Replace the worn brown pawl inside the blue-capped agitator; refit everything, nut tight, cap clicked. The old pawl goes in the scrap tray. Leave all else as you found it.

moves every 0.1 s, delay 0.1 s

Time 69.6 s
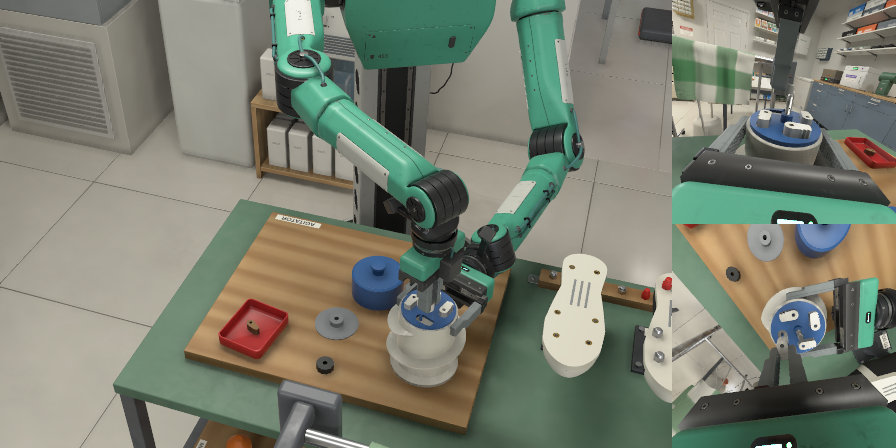C541 R533752490500600500566500575013e484693570 L534761497436499423423500564098e615764621

hold
R500501502
hold
hold
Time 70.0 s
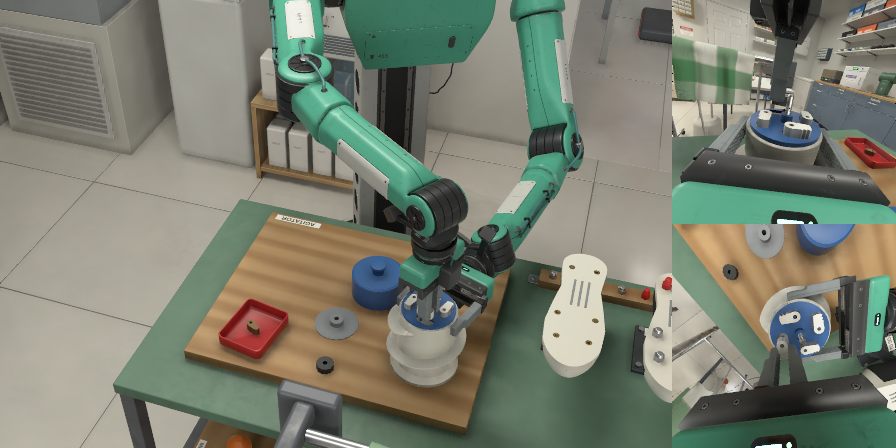C541 R533754490500600500566500575013e484694570 L534761497436499423423500564098e615764621

hold
hold
hold
hold
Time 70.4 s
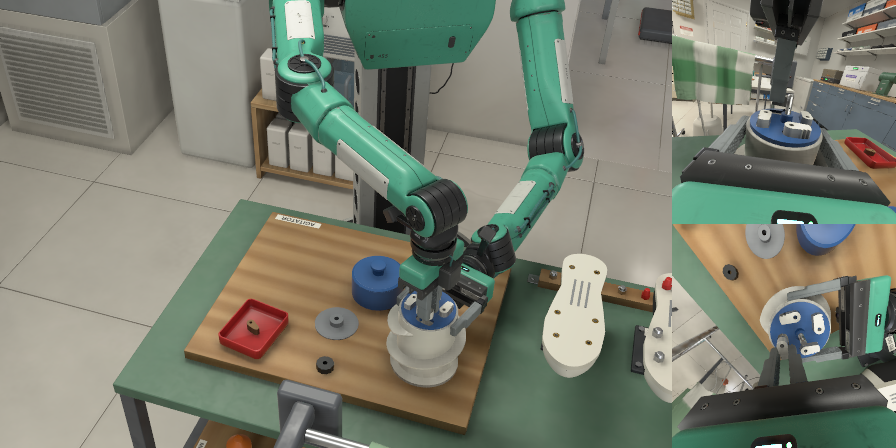C541 R533754490500600500566500575013e484694570 L534761497436499423423500564098e615764621

hold
hold
R500498503
hold
